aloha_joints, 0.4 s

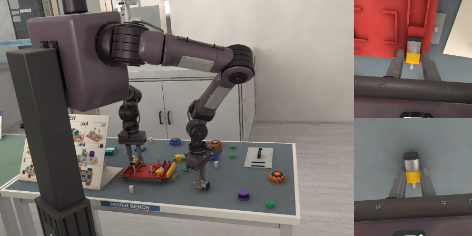R joints 72 38 -124 100 -47 -20 48, 350 -179 831, -1 0 -100, -98 -19 1, 23. L joints 69 39 -119 111 -54 -29 6, 296 145 861, 0 0 -100, -48 88 0, 31. Torso joints 885. Base. Camera -490 -967 1482, 65 69 -32, 70 -71 -9
[1.209, 0.676, -2.079, 1.939, -0.950, -0.511, 0.100, 0.28, 1.263, 0.660, -2.167, 1.740, -0.822, -0.358, 0.829, 0.21, 0.885, 0.000, 0.000, 0.000]

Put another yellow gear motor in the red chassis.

[1.378, 0.843, -2.049, 2.163, -1.098, -0.441, 0.171, 0.28, 1.283, 0.592, -2.006, 1.831, -1.041, -0.382, 1.332, 0.00, 0.885, 0.000, 0.000, 0.000]
